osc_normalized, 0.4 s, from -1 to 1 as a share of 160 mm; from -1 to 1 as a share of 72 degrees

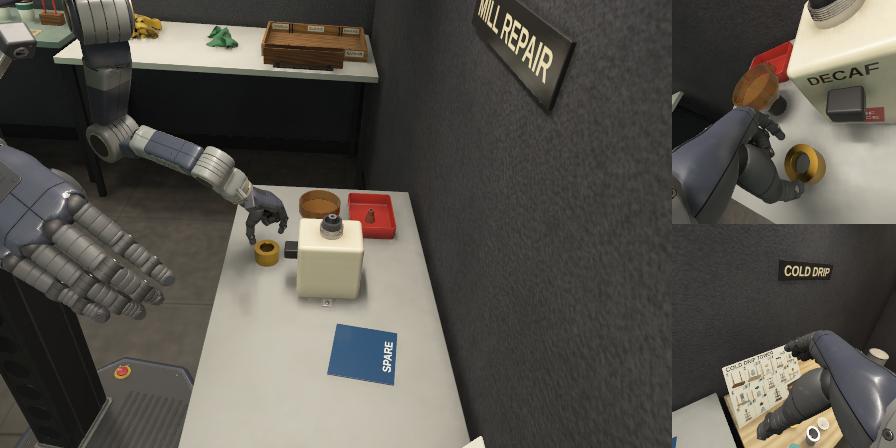R 426 -358 502, 57 25 -78, 69 -67 28, 96, tips 15 -12 123, 21 106 124, 4 106 125, -13 107 122, -28 104 102. L 384 221 76, 0 0 -100, -69 -72 0, 40, tips 15 -9 124, 15 -85 125, 6 -43 74, -10 -40 66, -21 -39 59. Base. Camera 632 -660 800, -8 80 -60, 99 15 7

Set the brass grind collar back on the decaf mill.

[0.000, 0.000, 0.000, 0.000, 0.000, 0.000, -1.00, 0.000, 0.000, 0.000, 0.000, 0.000, 0.000, 0.000, 0.000, 0.000, 0.000, 0.000, 0.000, 0.000, 0.000, 0.000, 0.002, -0.001, -0.003, 0.000, 0.000, 0.000, -0.08, 0.000, 0.058, 0.006, 0.018, -0.062, 0.006, -0.006, -0.025, 0.140, 0.000, 0.000, 0.000, 0.000, 0.000, 0.000, 0.000, 0.000, 0.000]
